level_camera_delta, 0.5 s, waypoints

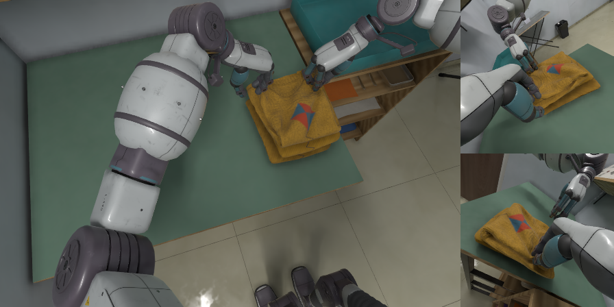R 266 644 484, -8 100 -3, -95 -9 -28, 0, tips 19 49 154, 29 63 155, 5 62 154. L 66 602 432, 2 100 0, -94 2 -35, 22, tips 21 -37 153, 29 -79 154, 6 -79 154. Base. Camera 721, 2 93 38, 100 -2 0

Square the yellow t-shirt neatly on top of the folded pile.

R501501495500500500500t506531488i500480492m501491495 L500500500500500500499t500500500i500500500m500500500 B500500500
